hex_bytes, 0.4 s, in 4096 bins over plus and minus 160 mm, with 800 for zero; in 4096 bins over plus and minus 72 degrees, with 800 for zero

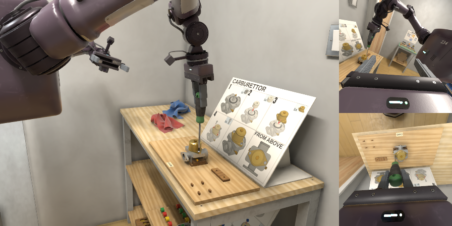R 100 194 803, 12 99 5, -35 0 94, 32. L -219 101 1010, 46 7 -89, -83 -33 -45, 110. Base. Camera 427, 0 28 96, 100 -1 0

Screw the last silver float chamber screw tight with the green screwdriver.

7F87FC7DB7F1801778FFF801803805800800800000800800800
